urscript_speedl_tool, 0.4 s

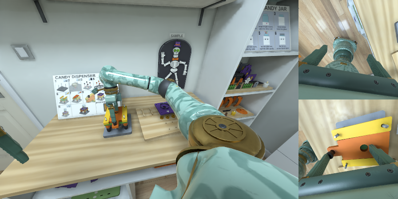R -189 356 429, 2 98 -18, -19 18 97, 110. L -280 194 54, 0 100 0, 51 0 86, 110. Base. Head -60 32. Camera 480, 0 52 85, 100 0 0

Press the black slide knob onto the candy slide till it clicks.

speedl(in_tool([0.000, -0.004, -0.029, 0.07, 0.00, 0.00]), a=5) # right
rq_move(0) # right
speedl(in_tool([0.000, 0.000, 0.000, 0.00, 0.00, 0.00]), a=5) # left
rq_move(0) # left
set_base([0.000, 0.000, 0.000])
set_head([0.00, 0.00])
